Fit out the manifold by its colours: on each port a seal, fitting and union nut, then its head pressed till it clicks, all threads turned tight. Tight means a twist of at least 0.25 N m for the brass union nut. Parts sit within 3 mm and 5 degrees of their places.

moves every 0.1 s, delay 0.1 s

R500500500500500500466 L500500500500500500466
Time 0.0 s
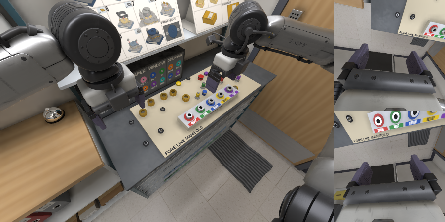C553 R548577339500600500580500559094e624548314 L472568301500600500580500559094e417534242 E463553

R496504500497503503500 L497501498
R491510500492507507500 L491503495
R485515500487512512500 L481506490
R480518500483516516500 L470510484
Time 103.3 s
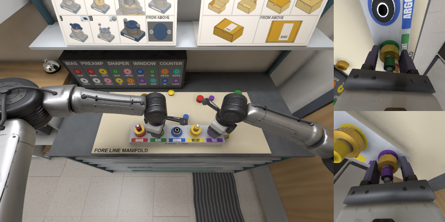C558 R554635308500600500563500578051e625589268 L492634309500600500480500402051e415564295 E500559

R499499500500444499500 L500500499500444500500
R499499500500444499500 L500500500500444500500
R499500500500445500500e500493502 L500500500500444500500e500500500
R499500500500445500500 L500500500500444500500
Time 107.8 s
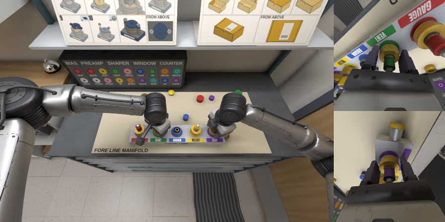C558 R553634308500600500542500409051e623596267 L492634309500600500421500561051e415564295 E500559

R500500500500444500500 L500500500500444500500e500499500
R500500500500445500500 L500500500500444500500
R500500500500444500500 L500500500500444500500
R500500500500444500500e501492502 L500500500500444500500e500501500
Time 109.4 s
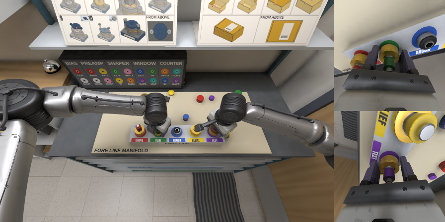C558 R553634309500600500440500580051e625586269 L492635309500600500590500456051e415565295 E500559

R500499500500444500500e500491502 L500500500500444499500
R500500500500448500460 L500500500500448500460
R500500500500464500460 L500500500500464500460
R500500500500486500460 L500500500500486500460
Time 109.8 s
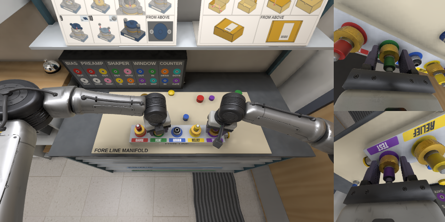C558 R553634309500600500401500515051e625583270 L492634309500600500595500532051e414565295 E500559

R500500500500517500460 L500500500500517500500e500498500
R500500500500543500490 L500500500500542500460
R500500500501554500490 L501500501500554500460e500496500
R499500500501556500490 L501500501500556500490
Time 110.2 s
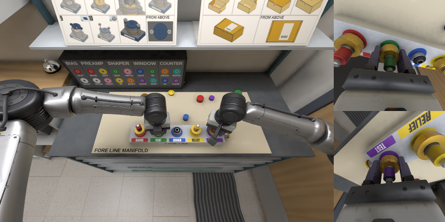C558 R553635309500600500408500538043e625584270 L492635309500600500600500509042e414566295 E500559

R499500500500556500500 L501500501500556500490
R499500500500556501500e499503499 L501500501500556500490e502499499
R499500500500556501500 L501500501500556500500
R499500500500556501500 L501500500500556500500
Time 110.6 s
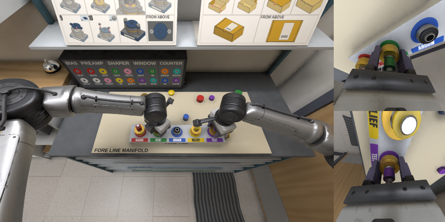C558 R553635309501600500477500597043e624586269 L491635309500600500566500425042e414565295 E500559

R499500500501556500500 L501500500500556500500e500497500
R499500500501555500500 L501500500500556500500
R499500500501555500500 L501500500500557500500
R499500500501556500500e500504499 L501500500500557500500
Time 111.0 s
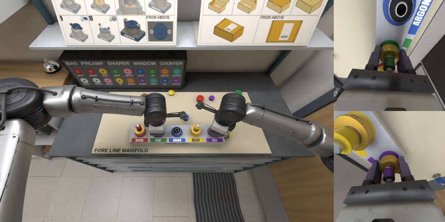C558 R553635308501600500556500583043e624589269 L491635309500600500489500401042e415564295 E500559

R499500500501556500500 L501500500500556500500
R499500501501556500500 L501500500500556500500e500496500
R500500501501556500500 L501500500500556500500
R500500501501556500500 L501500500500556500500
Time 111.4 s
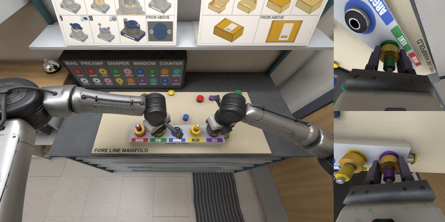C558 R553635308500600500599500513043e624591268 L491635309500600500418500442042e415564295 E500559

R500500501501556500500e499505499 L501500500500556500500e501499500
R500500501500556500500 L501500500500556500500
R500500501500556500500 L501500500500556500500
R500500500500556500500 L501500500500556500500e500499500
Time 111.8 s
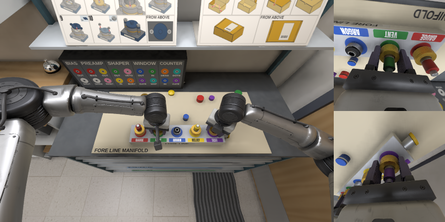C558 R553635308500600500576500436043e624594268 L492635309500600500402500522042e415564295 E500559

R500500500500556500500 L501500500500556500500
R500500500500552500510e499504499 L500500500500552500510
R500500500500533500508 L500500500500533500509
L500500500500512500500
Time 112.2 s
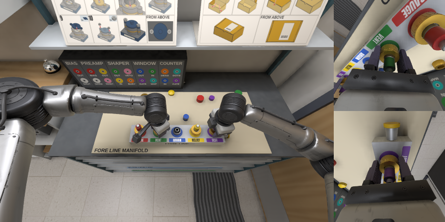C558 R553635308500600500510500400043e623597267 L492635309500600500445500584042e415564295 E500559

hold
hold
hold
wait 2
R500500500500477500500 L500499500500477500500
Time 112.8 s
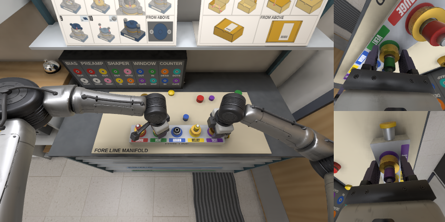C558 R553635308500600500506500400051e623597267 L492635309500600500449500586051e415564295 E500559

R500500500500455500500 L500499500500454500500e500499500
R500500501500446500500 L500500500500446500500
R500500501500445500500 L500500500500446500500e500499500
R500500500500445500500 L500500500500445500500
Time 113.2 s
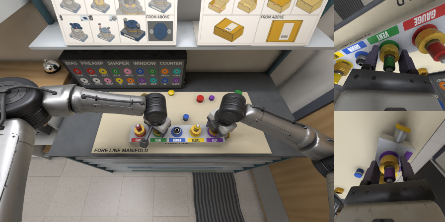C558 R553635308500600500547500412051e623595268 L492635309500600500417500556051e415564295 E500559

R500499500500445500500 L500500500500445500500
R500500499500445500500e502491502 L500501500500445500500e500500501
R500500500500444500500 L500500500500444500500
R500500500500445500500 L501500500500445500500
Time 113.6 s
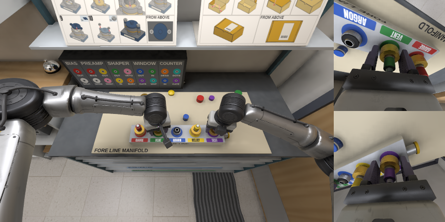C558 R553635308500600500599500485051e624592268 L492635309500600500405500468051e415564295 E500559

R500500500500445500500 L500500500500445500500e500499500
R500500500500445500500 L499500500500445500500
R500500500500445500500 L500500500500445500500
R500500500500445500500 L500500500500445500500e500500500
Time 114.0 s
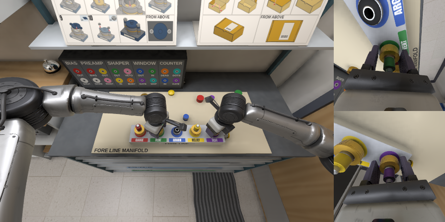C558 R553634309500600500578500562051e624589269 L492634309500600500459500409051e415564295 E500559

R500500500500445500500 L500500500500445500500
R500500500500445499500e500492502 L500500500500445500500
R500500500500445499500 L500500500500445500500
R500499500500445500500 L500500500500445500500e500499500
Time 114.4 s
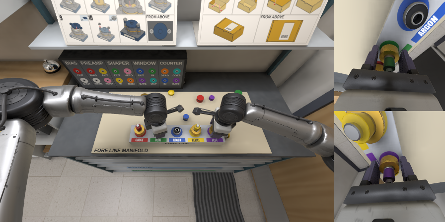C558 R553635308500600500507500600051e624587269 L492635309500600500539500408051e415564295 E500559

R500500500500445500500 L500500500500445499500
R500500500500445500500 L500500500500445499500
R500500500500444500500e500493501 L500500500499445500500e500501500
R500500500500445500500 L500500500499445500500
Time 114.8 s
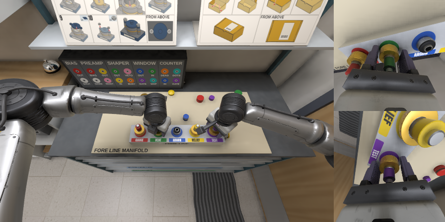C558 R553634309500600500432500573051e625585269 L492634309500600500594500466051e414565295 E500559

R500500501500445500500 L501500500500445500500
R500500500500445500500 L500501499500445500500e500501500
R500500499500445500500 L500500500500445500500
R500500500500445500500 L500499500500445500500
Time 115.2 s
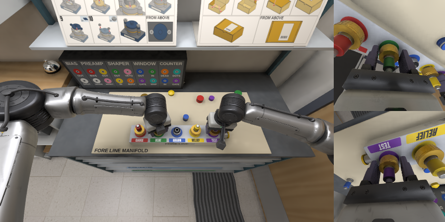C558 R553635309500600500400500499051e625583270 L492635309500600500589500546051e414566295 E500559

R500500500500448500460 L500499500500448500460e501499500
R500500500500464500460e499494502 L500500500500465500460
R500500500500486500460 L500500500500486500460
R500499501500516500500 L500500500500516500460
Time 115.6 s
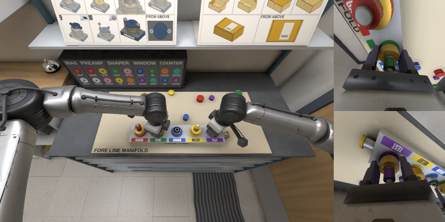C558 R553635308500600500425500434051e625581270 L492634309500600500538500593045e414565295 E500559

R500501500500541500460 L500500500500541500490
R500500500500553500460 L500500500500552500490
R500500499500554500490 L500500500500553500490
R500500499500554500490 L500500501500553500500e500497500
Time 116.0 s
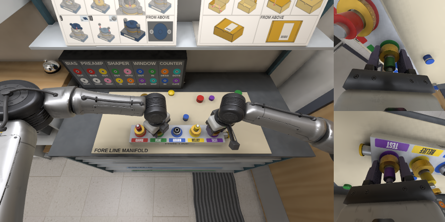C558 R553635309500600500403500476043e625582270 L492635309500600500575500566043e414566295 E500559

R500500499500554500490 L500500501500554500500
R499500499500554500500 L500500501500554500500
R499500499500555500500e500502500 L501500501500554500500e500498501
R499500500500554500500 L501500501500553500500
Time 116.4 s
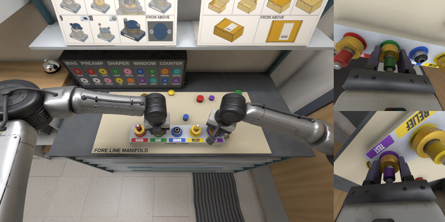C558 R553635309500600500416500554043e625585269 L491635309500600500600500492043e414566295 E500559

R499500500500554500500 L501500501500553500500
R499500500500554501500 L501500501500554500500e500497500
R499500500500554501500 L501500501500554500500
R499500500500554500500 L501500500500554500500
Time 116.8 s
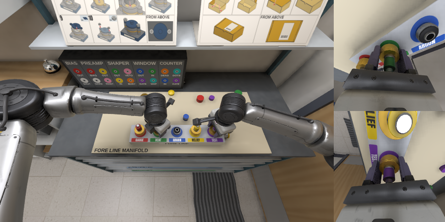C558 R553635309501600500481500598043e624586269 L491635309500600500564500423043e415565295 E500559

R499500500500554500500e499503500 L501500500500553499500e500499501
R499500501501554500500 L501500500500553500500
R499500501501554500500 L501500500500554500500
R499500501501555500500 L501500500500554500500e500498500
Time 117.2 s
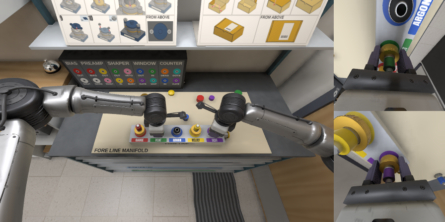C558 R553635308500600500558500582043e624589269 L491635309500600500489500401043e415564295 E500559

R499500501501555500500 L501500500500554500500
R499500501501554500500 L501500500500554500500
R499500501501550500500e499503500 L501500500500550500500e501499501
R500500501501532500500 L501500500500531500500
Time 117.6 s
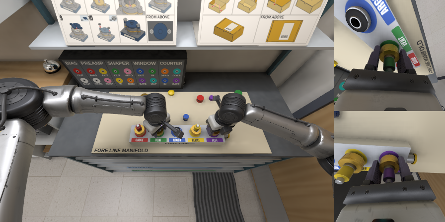C558 R553635308500600500599500514043e624592268 L491635309500600500421500439043e415564295 E500559

L501500500500511500500
R500500501 L501500500500502500500
R500500501500500500500
hold
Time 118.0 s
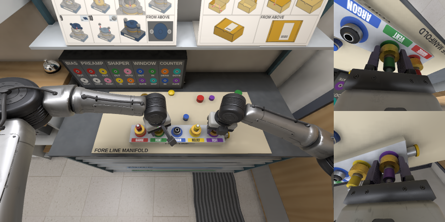C558 R553635308500600500599500486043e624592268 L492635309500600500407500463043e415564295 E500559

L501500500500501500500
L501500500500508500500
L501500500500516500500
L501500500500519500500
L501500500500520500500
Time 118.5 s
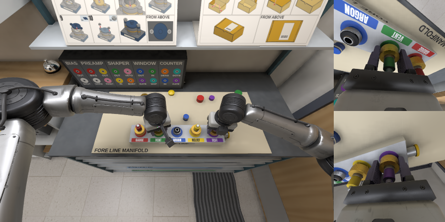C558 R553635308500600500599500485043e624592268 L492635309500600500403500474043e415564295 E500559

L501500500500521500500
L500500500500520500500
L501500500500515500500
L501500501500510500500e500496500
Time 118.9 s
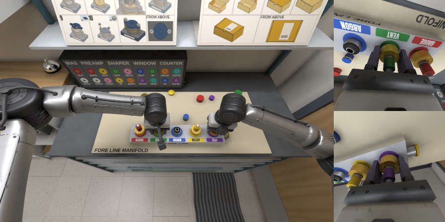C558 R553635308500600500599500485043e624592268 L492635309500600500400500502044e415564295 E500559

L501500501500508500500
L501500501500508500500
L501500500500508500500
L501500500500508500500
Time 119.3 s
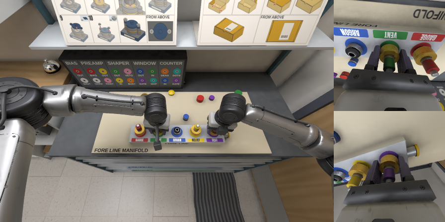C558 R553635308500600500599500485043e624592268 L492635309500600500401500514044e415564296 E500559

L501500500500513500500
L501500501500518500500
L501500501500520500500
L501500501500520500500
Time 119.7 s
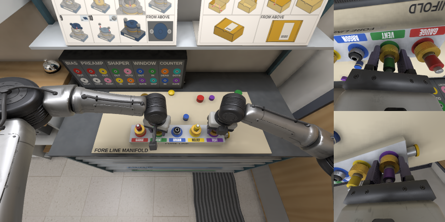C558 R553635308500600500599500485043e624592268 L492635309500600500405500531043e415564295 E500559

L501500500500520500500
L501500500500520500500
L500500500500521500500e501496500
L500500500500496500500
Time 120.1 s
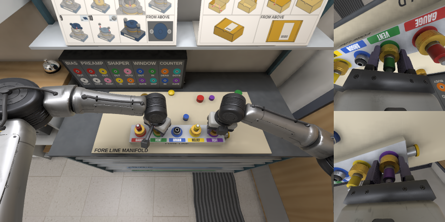C558 R553635308500600500599500486043e624592268 L492635309500600500417500556043e415564295 E500559

hold
hold
hold
hold
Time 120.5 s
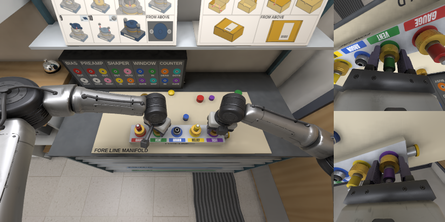C558 R553635308500600500599500486043e624592268 L492635309500600500416500554043e415564295 E500559

R500500500500508500500
R500500500500516500500
R500500500500519500500
R500500500500518500500
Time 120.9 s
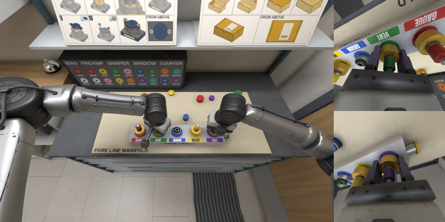C558 R553635308500600500596500471043e624592268 L492635309500600500416500554043e415564295 E500559

R500500500500514500500
R500500500500509500500
R501500500500507500500
R501500500500506500500
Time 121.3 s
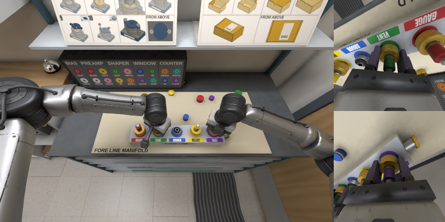C558 R553635308500600500589500454043e624593268 L492635309500600500416500554043e415564295 E500559

R501500500500506500500
R501500500500507500500
R501500500500512500500
R501500500500516500500
